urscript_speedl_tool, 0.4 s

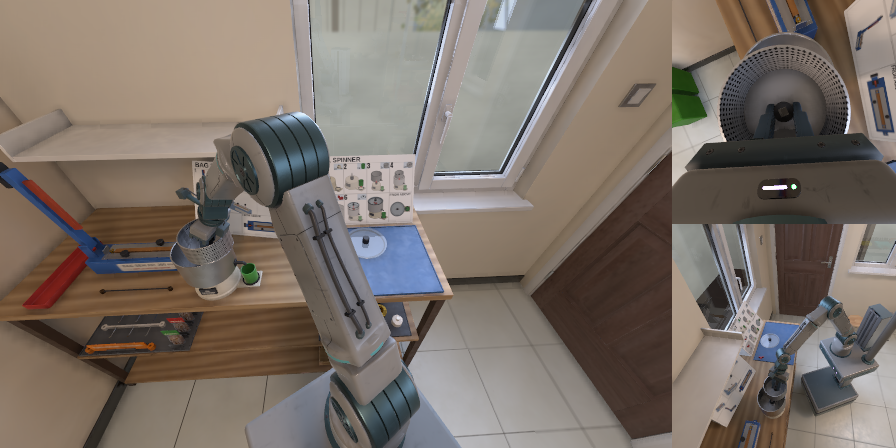R -380 537 509, -44 89 12, 26 0 97, 24. Base. Head -31 43. Camera 1587, 0 68 74, 100 0 0

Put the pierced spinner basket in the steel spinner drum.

speedl(in_tool([0.067, 0.013, 0.091, 0.00, 0.00, 0.00]), a=5)
rq_move(223)
set_base([0.000, 0.000, 0.000])
set_head([0.00, 0.00])
